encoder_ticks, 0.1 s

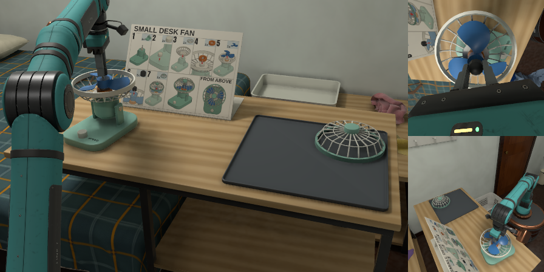R joints -29 30 56 0 94 -90, 837 427 985, 0 0 -100, -88 -48 0, 30. Base. Camera -206 -525 1506, 76 43 -49, 48 -88 -2
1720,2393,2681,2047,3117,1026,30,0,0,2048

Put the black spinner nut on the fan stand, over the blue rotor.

1720,2391,2691,2047,3108,1027,20,0,0,2048
